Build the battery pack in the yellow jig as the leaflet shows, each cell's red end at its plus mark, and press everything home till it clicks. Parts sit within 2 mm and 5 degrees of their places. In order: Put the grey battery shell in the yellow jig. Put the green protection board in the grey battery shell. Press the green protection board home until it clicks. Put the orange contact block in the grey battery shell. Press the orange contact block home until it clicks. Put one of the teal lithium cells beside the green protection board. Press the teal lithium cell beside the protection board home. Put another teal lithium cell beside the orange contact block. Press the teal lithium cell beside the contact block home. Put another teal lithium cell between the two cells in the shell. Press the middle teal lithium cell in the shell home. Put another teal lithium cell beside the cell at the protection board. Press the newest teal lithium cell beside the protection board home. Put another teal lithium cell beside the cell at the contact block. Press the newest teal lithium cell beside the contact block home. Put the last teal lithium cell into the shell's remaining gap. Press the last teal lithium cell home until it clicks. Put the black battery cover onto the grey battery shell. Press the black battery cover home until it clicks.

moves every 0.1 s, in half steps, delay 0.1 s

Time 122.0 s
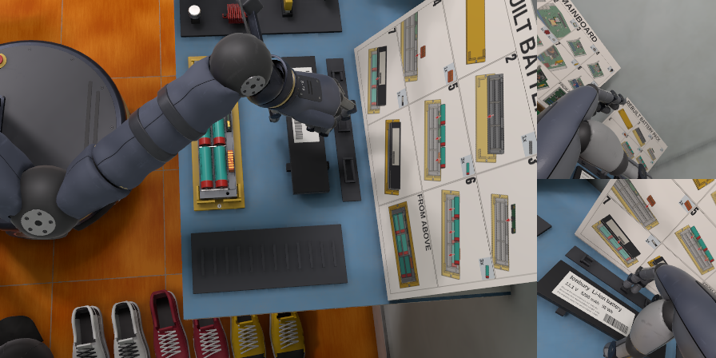C573 R527690330500600500600500507082t515499624i524595625m507595625r490541566l478539560e439673291 L485615398548493413412497452096t515512623i521394624m504394625r487393622l472396602e425665490

hold
R500518500t500502500i500498500m500498500
R500534500t500510500i500490500m500490500
R500534500t500512500i500488500m500488500
R500522500501502499500t500512500i500488500m500488500
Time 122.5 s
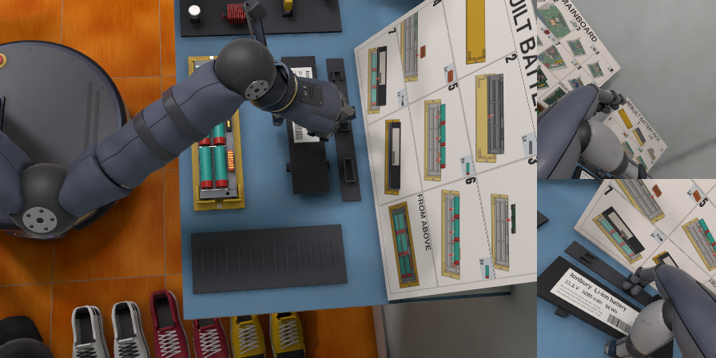C573 R527695330500600500600500507065t515507624i524587625m506587625r490541566l478539560e438675291 L485615398548494413412497452096t515512623i521394624m504394625r487393622l472396602e425665490

R500510500t500511500i500488500m500488500
Rt500501500i500499500m500499500
Rt501505500i500499500m500500499r500500499l501500499
Rt501512499i499497500m500497499r500500497l501500497
Rt501516498i499494499m500494498
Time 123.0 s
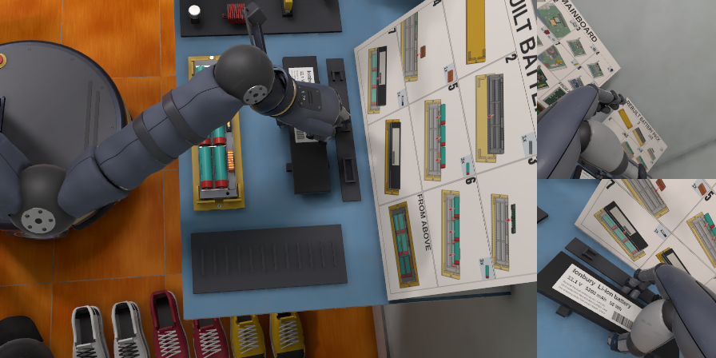C573 R528697330500600500600500506053t515513624i524581625m507581625r490541565l479539559e437676291 L485615398548494413412497452096t515512623i521394624m504394625r487393622l472396602e425665490

Ri499493499m500493499r500500497l501500497
Rt501516498i500489499m499489499r500500497l501501497
hold
Rr500500497l500500498
Rt500517497r500500497l500500498
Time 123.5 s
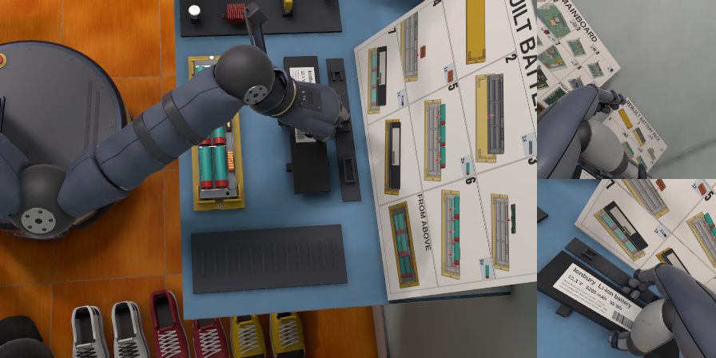C573 R528697330500600500600500506051t515514624i524579625m506580625r490540561l479540555e437676291 L485615398548493413412497452096t515512623i521394624m504394625r487393622l472396602e425665490

hold
R500492500m500491498r500501497l500501498
R496480501
R475464499
R446456495
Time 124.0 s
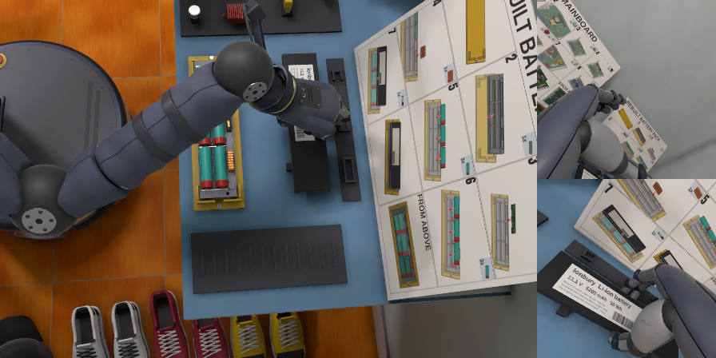C573 R525692330500600500600500506051t515513624i524579625m506579625r490541557l479541552e437675290 L486615398548494413412497452096t515512623i521394624m504394625r487393622l472396602e425665490

R413466493500498500500t501518498r499501499l500501499
R389484491
R386500490
R397510491
R427516494
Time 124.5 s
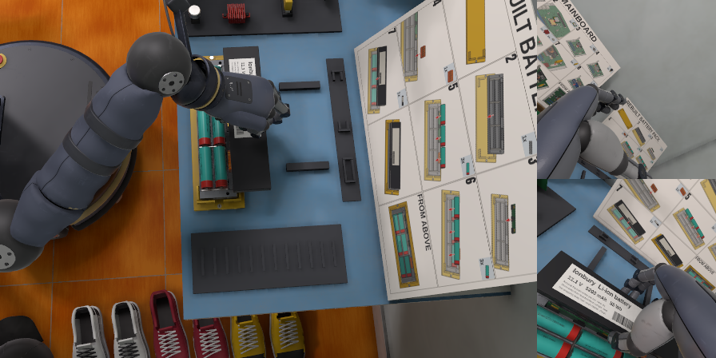C573 R498689328501600500600499507051t514513624i524579625m506579625r490542556l478542551e422680278 L485615398548493413412497452096t515512623i521394624m504394625r487393622l472396602e425665490

R453518496
R477514499
hold
R499500499
hold
hold
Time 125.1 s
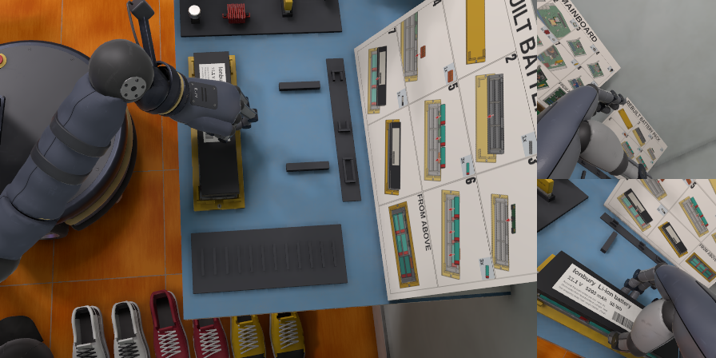C573 R492691328500600500600500507051t514513624i524579625m506579625r490542556l478542551e417682275 L485615398548494413412497452096t515512623i521394624m504394625r487393622l472396602e425665490

R499502501497502497500
R497504503496502496500
R497506503497502497500
R499508501
R500508500
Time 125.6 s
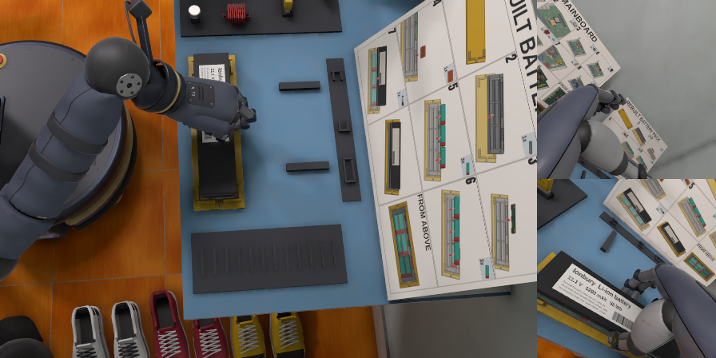C573 R491692328503600498600498506051t514513624i524579625m506579625r490542556l478542551e416683276 L485615398548493413412497452096t515512623i521394624m504394625r487393622l472396602e425665490

R501508499
R500508500t502518498r500501499
R500508500
R500506500
hold
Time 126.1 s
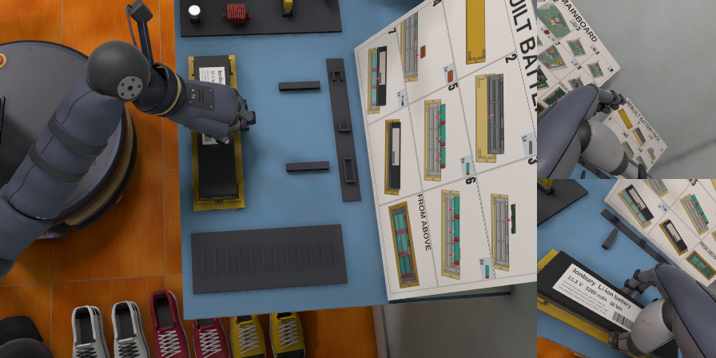C573 R491694328503600498600498506051t515513624i524579625m506579625r490543556l478542551e415683276 L485615398548493413412497452096t515512623i521394624m504394625r487393622l472396602e425665490

hold
Rt501509499i499496499m500496499
Rt500501500i500500501m500499500
Rt500498500i500502500m500502500
Rt500497500i500503500m500503500
Rt500497500i500504500m500504500
Rt500494500i500507500m500506500r500499502l500499501
Rt500496500i500505500r500497503l501497503
Rr500498506l501498505
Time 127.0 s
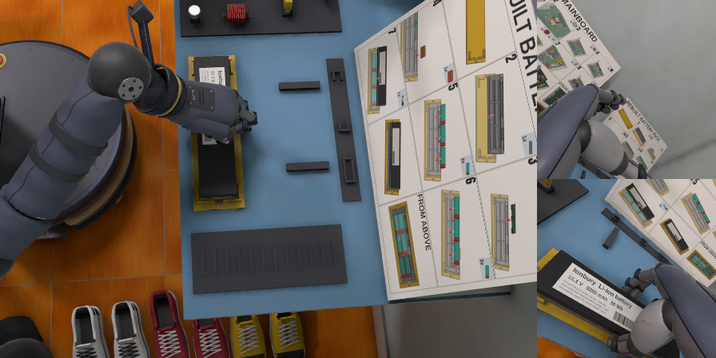C573 R492695328502600498600498506063t514507624i524586626m507585625r490542557l478541551e415683276 L485615398548494413412497452096t515512623i521394624m504394625r487393622l472396602e425665490

Rr500499504
Rr500500503l500500502
R500490500t501500500r500500502l500500502
R500472500r500500502
R492468500r500500502
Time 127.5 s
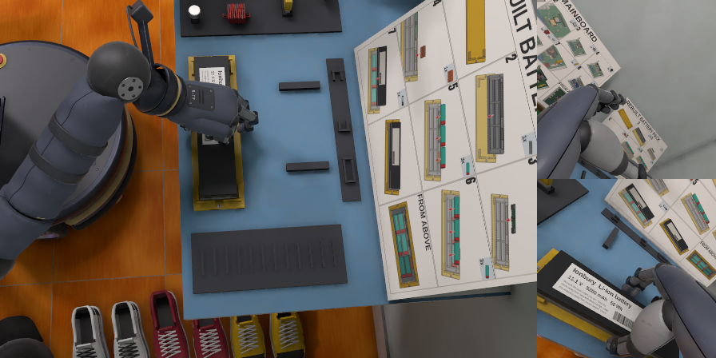C573 R491693328502600498600498506066t515506624i524587626m507587625r490540562l478539556e416682276 L485615398548494413412497452096t515512623i521394624m504394625r487393622l472396602e425665490

R476480497500498503500r500500502l500500502
R465494497501498504500r500500502
R461502495503498503500r500500502
R470508497l501500501
R487514498501498501500
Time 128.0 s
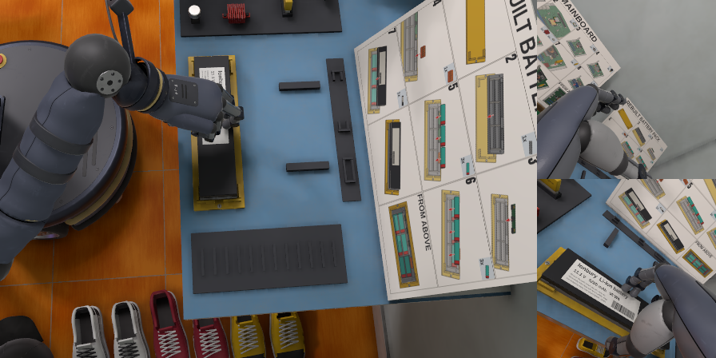C573 R484690327501600500600499507066t515506624i524587626m507587625r490540565l478539559e412682272 L485615398548493413412497452096t515512623i521394624m504394625r487393622l472396602e425665490

R497522500
R500532500
R500536500
hold
R500524500m500501501
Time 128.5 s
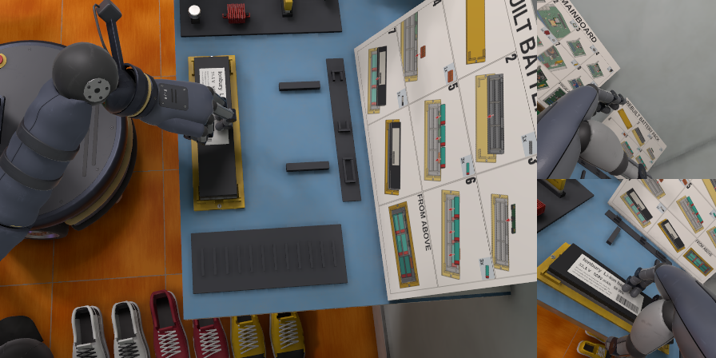C573 R483692327505600501600495507066t515506624i523587625m506586624r490540566l479539559e409683272 L484615398548493413412498452096t515512623i521394624m504394625r487393622l472396602e425665490

R500506500i500501500m500502501
R500490500m500502502
R500476500
R500474500
Rm500499499
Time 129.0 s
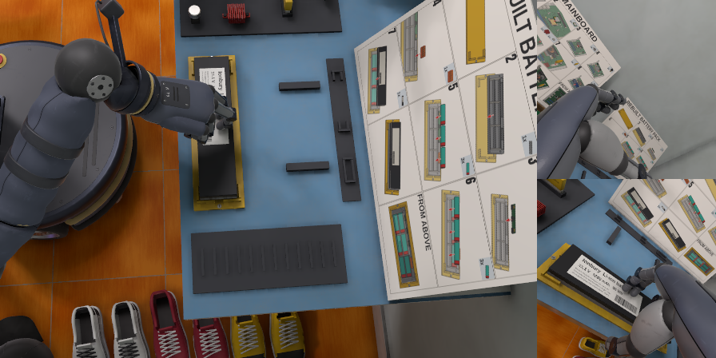C573 R483688327501600500600499508067t515506624i523587625m506589626r490540566l479539559e413681272 L486615398548494413412497452096t515512623i521394624m504394625r487393622l472396602e425665490

R500496500
hold
hold
R509482489501490489500t500492500i500508500m500508500
R518460478501480480500t500484499i500517500m500517500
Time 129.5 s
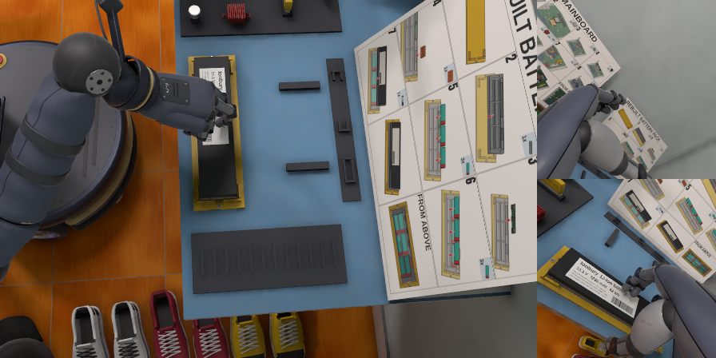C573 R483687327501600500600499509067t515506624i523588625m506588625r490540566l479539559e413680271 L485615398548493413412497452096t515512623i521394624m504394625r487393622l472396602e425665490

R523442466500476476500t500485499
R526432460500476476500
R523438463501484483500
R517452471500492492500
R508474485
